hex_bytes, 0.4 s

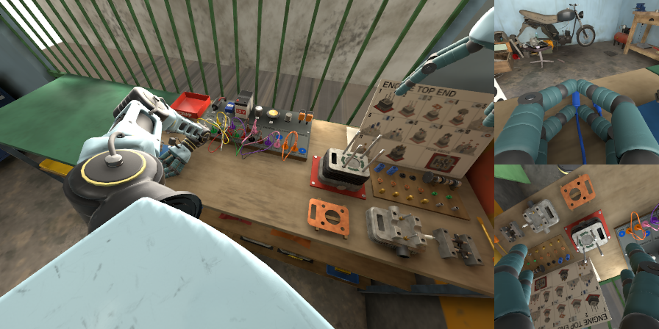R 354 172 272, 0 100 0, -74 0 68, 112, tips 19 -66 131, 19 66 131, -19 66 131, -19 -66 131. L -334 552 365, -61 24 -76, -78 -1 63, 0, tips 18 6 130, 19 -6 131, -19 -8 131, -19 9 131. Base. Head 43 54. Camera 1398, 0 81 59, 100 0 0

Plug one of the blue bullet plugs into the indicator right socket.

8028058028008008000008008008008008008008008008008008008008528057E7800800800FFF8008198128007D38178007D281B80082D81A800800800800800
